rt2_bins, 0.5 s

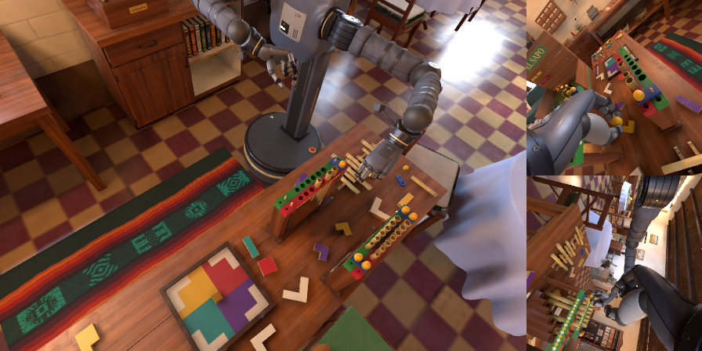R 427 262 1123, 31 84 -44, -93 35 2, 14, tips 15 27 124, 15 67 125, 6 43 74, -10 40 66, -21 39 60. L 434 628 1010, 1 0 -100, -100 0 -1, 11, tips 15 -34 124, 24 -62 125, 6 -59 125, -10 -43 56, -22 -42 51. Base. Camera 1035 708 1730, -42 -34 -84, -72 69 8

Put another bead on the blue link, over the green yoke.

0 128 128 128 128 128 128 218 128 128 128 128 128 128 128 128 128 128 128 128 128 128 128 141 70 149 129 127 77 255 128 128 128 128 128 128 128 128 128 128 128 128 128 128 128 128 128 128
